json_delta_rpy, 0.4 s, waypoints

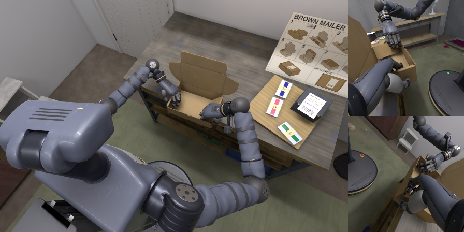R 463 -151 848, 1 -1 -100, -15 99 -2, 31, tips 18 27 123, 21 73 125, 4 73 125, -13 70 122, -27 73 109. L 462 86 831, -45 -17 -88, -7 99 -16, 10, tips 17 -44 121, 20 -64 124, 4 -73 124, -12 -69 121, -28 -86 110. Base. Camera 94 -258 1722, 32 29 -90, 49 -86 -11

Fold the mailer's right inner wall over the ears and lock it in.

{"right": {"position": {"x": 4.9, "y": -5.3, "z": -13.8}, "rotation": {"roll": -3.8, "pitch": -0.2, "yaw": 1.9}, "grip": 0.09, "thumb": {"thumb_x": -3.6, "thumb_y": 14.2, "thumb_z": -2.5}, "index": {"index_x": 0.1, "index_y": -13.8, "index_z": -2.2}, "middle": {"middle_x": 0.0, "middle_y": -7.0, "middle_z": -1.3}, "ring": {"ring_x": 0.0, "ring_y": -2.6, "ring_z": 0.0}, "little": {"little_x": 0.0, "little_y": -2.8, "little_z": 0.0}}, "left": {"position": {"x": -1.7, "y": -0.2, "z": -12.8}, "rotation": {"roll": 0.1, "pitch": 3.0, "yaw": 0.9}, "grip": 0.01, "thumb": {"thumb_x": 0.1, "thumb_y": -10.2, "thumb_z": -4.0}, "index": {"index_x": 0.0, "index_y": 2.1, "index_z": -0.2}, "middle": {"middle_x": 0.0, "middle_y": -0.4, "middle_z": 0.0}, "ring": {"ring_x": 0.0, "ring_y": 0.3, "ring_z": 0.0}, "little": {"little_x": 0.3, "little_y": 1.0, "little_z": 0.0}}}
